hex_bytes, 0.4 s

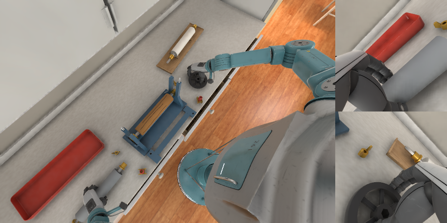R 168 781 509, 2 100 -2, -79 3 62, 63, tips 15 7 125, 21 85 125, 5 84 125. L -291 772 -94, -11 99 8, 78 14 -62, 41, tips 15 -18 124, 21 -74 125, 5 -74 126. Base. Camera 801, 1 93 35, 100 -1 0

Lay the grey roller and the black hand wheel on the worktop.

7FF80881F80A7F48014C07F065E83A81692081B7F08B28177FE8058388008008008777E199386A8086E983C7FE74782E800800800
